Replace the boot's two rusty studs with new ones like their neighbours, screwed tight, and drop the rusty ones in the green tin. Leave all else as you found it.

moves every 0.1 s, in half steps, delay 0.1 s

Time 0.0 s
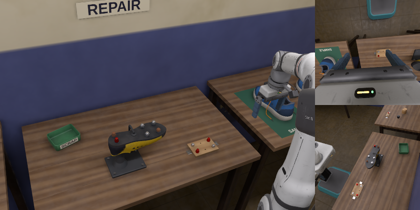C540 R616688472500600499409499458110e602597386

hold
B503500502
B510500506
B520500513
B530501522
B538501530
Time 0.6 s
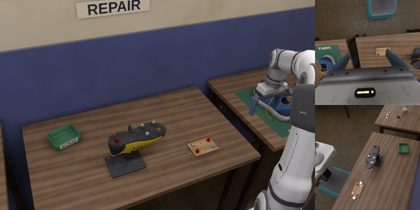C540 R610687478500600499410499457110e598597392

B544501535
R498500500 B548502539
B549502541
B548503541
B543503538
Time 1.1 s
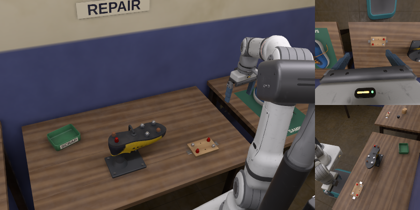C540 R587688500500600499414499448110e583597413

B536504532
B527504523
B518505511
R504500499
hold
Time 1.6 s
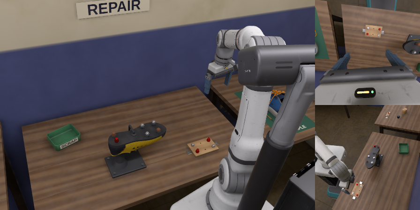C540 R572688511500600499419500442110e575597423

hold
hold
hold
hold
hold
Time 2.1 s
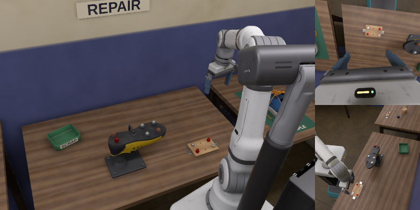C540 R573688510500600499419499442110e575597423

hold
R496500499500504500460 B500500500
R485502492500518500460
R468506482500536500460
R445512471500552500460
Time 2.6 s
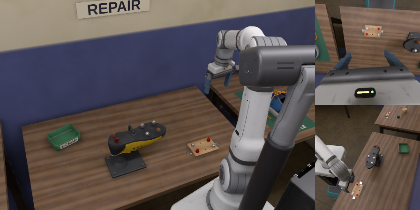C540 R570688508500600499412500453093e574596422

R428516462502562500460
R417518455502570500460
R410518452500576502460
R406520449500580502460
R404520449500584502467
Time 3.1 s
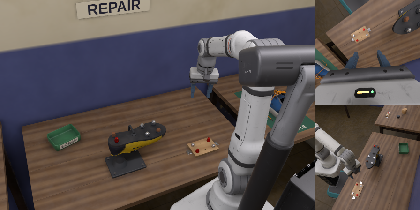C540 R549693497501600500401501513048e571595416

R404518447500588502500
R404520449500590502500
R406524449500588502500
R408526449500586502500
R413532454499584504500
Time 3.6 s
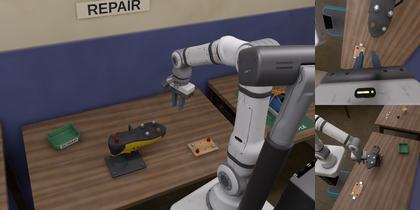C540 R525699484501600500438500578024e567595414

R423538460499582504500
R441542470500574502500
R458542478500568502500
R476538487500560502500
R489532494500548502500
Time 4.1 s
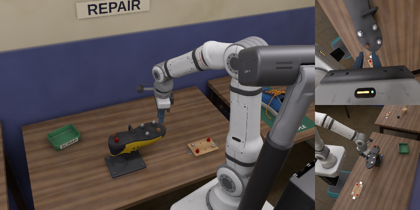C540 R511708477500600500492500600024e562596417

R496518499500528502500
hold
R500498500500502500500
hold
hold
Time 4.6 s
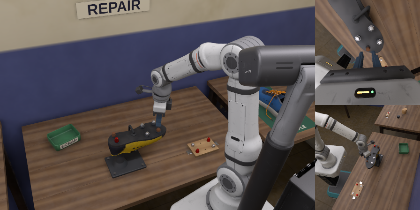C540 R511711476500600500509500600024e560597419

R502514502
R502530502500498500500
R502542502
R502542502
R502534500
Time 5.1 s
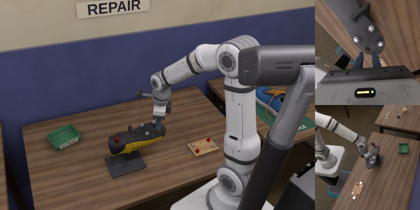C540 R511717477500600500508500600024e557598422

R502524500
R500514500
hold
hold
hold
R500498500500498500476
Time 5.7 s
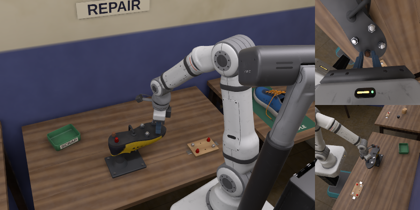C540 R511722477500600500508500600024e555599425

hold
hold
hold
hold
hold
R500500500500476500500
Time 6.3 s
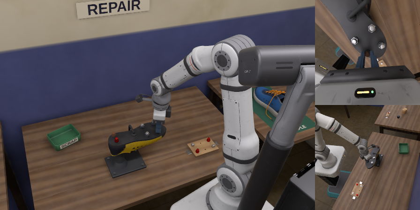C540 R511722477500600500508500600015e555599425

R500500500500434500500
R500500500500400500500
R500500500500386500500
R500498500500384500500
R500498500500384498500
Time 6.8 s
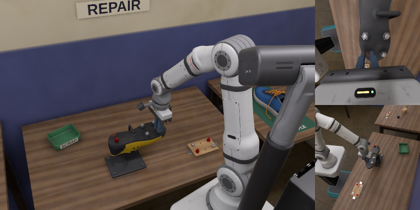C540 R511722477500600500434500575015e555599425

R500498500502386498500
R500498500502386500500
R500498500500386500500
R500498500500384498500
R500498500502384498500
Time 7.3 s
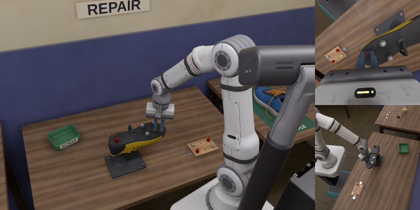C540 R511722477500600499400500494015e555599425

R500498500502384500500
R500498500500386500500
R500498500500386498500
R500498500502386498500
R500496500502384500500
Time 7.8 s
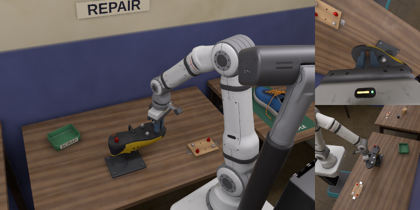C540 R511722477500600500453500412015e555599425

R500496500500384500500
R500496498500386500500
R500496498502386500500
R500496498502386500500
R500496498500384498500
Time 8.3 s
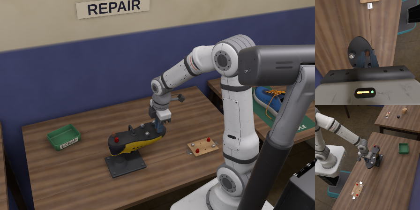C540 R511722477500600500558500419015e555599425

R500496498500384498500
R500496498500386500500
R500496498500386500500
R500496498502386500500
R500496498502384500500
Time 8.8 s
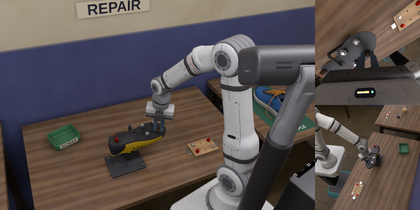C540 R511721477500600500600500506015e555599425

R500496498500408500500
R500496498500452500500
hold
hold
R500500498500500500500
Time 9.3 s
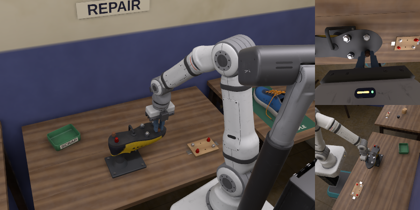C540 R511721477500600500589500546015e555599425

hold
hold
hold
R500500500500500500500
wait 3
R500500500500500500510
R500500500500500500509
hold
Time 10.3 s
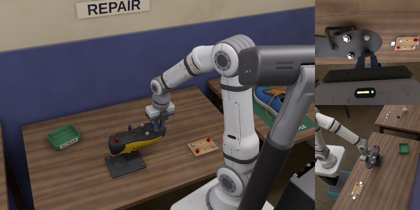C540 R511721477500600500588500547023e555599425

hold
hold
R500498498500530500500
R500496498500574500500
R500496498500604502500
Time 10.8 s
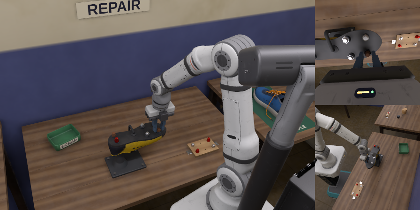C540 R511721477500600500597500525024e555599425

R500498500500612502500
R500500500500614500500
R500500500500614500500
R500500500500614500500
R500500500498614502500
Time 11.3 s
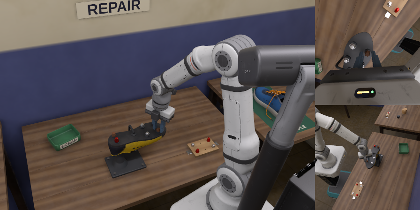C540 R511721477500600500580500440024e555599424

R500500500498614502500
R500500500500614500500
R500500500500614500500
R500500500500614500500
R500500500498614502500
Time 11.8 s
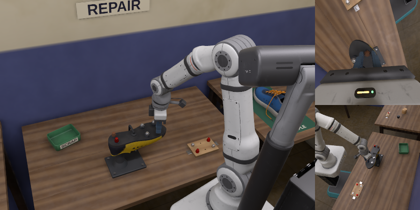C540 R511721477500600500482500402024e555599425

R500500500500614502500
R500500500500614502500
R500500500500614500500
R500500500498614500500
R500500500498614502500
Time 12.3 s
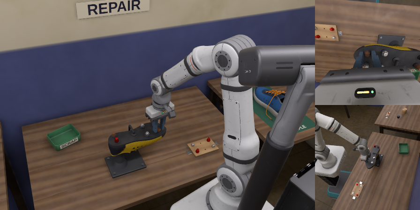C540 R511721477500600500411500454024e555599425

R500500500500614502500
R500498500500614500500
R500500500500614500500
R500500500500614502500
R500500500500614502500
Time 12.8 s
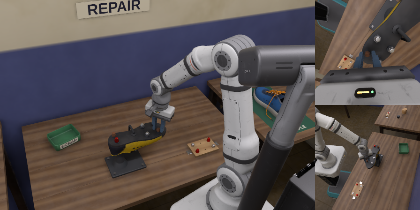C540 R511721477500600500419500558024e555599425

R500500500498614502500
R500500500498614500500
R500500500500614500500
R500500500500586500500
R500500500500542500500
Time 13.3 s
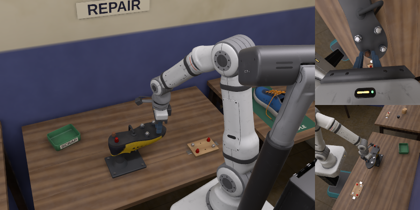C540 R511721477500600500500500600024e555599425

hold
hold
R500498498500500500476
hold
R500500500
hold
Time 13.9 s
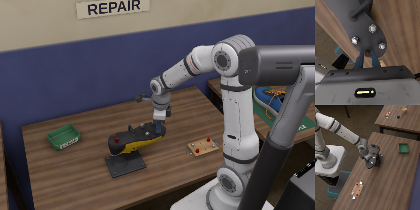C540 R511721477500600500505500600016e555599425

hold
R500500500500472500500
R500500500500428500500
R500500500500398500500
R500500500502388500500
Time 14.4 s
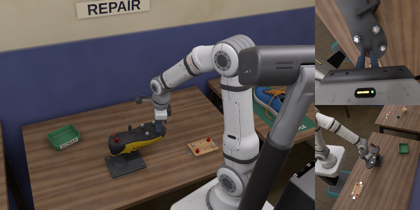C540 R511721477500600500473500596015e555599425

R500500500502386500500
R500500500500386500500
R500500500500386498500
R500500500502386500500
R500500500502386500500
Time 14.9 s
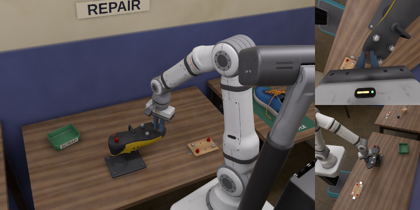C540 R511721477500600500408500539015e555599425

R500500500500386500500
R500500500500384498500
R500498500502386498500
R498498500502386500500
R498498500500386500500
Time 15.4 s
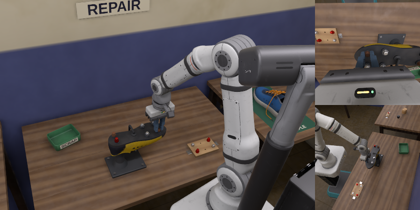C540 R511721477500600500424500435015e555599425

R498498500500386500500
R498498500502386500500
R498498500502386500500
R498498500502386500500
R498498500500386500500
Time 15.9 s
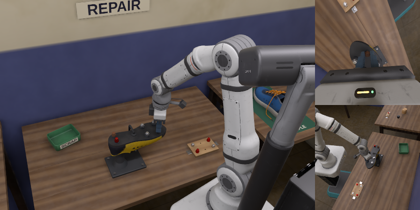C540 R511721477500600500504500400015e555599425

R498498500500386500500
R498498498500386500500
R498498498502386500500
R498498498502386500500
R498498498500386500500
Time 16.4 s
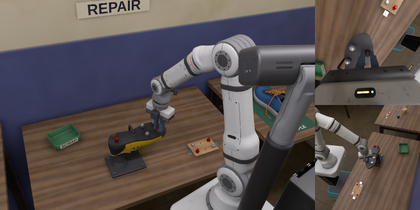C540 R511721477500600500587500450015e555599425

R498496498500386500500
R500496498500386500500
R500496498500414500500
R500496498500456500500
hold
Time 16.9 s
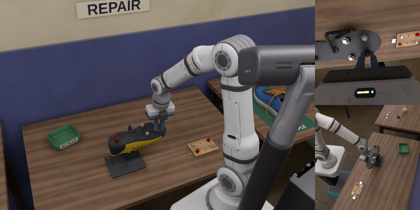C540 R511721477500600500590500544015e555599425

hold
R500500500500500500500
hold
hold
hold
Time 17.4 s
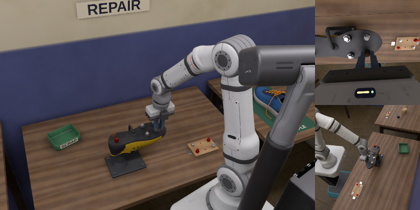C540 R511721477500600500589500547015e555599425

hold
R500500500500500500510
R500500500500500500509
hold
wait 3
R500498498500522500500
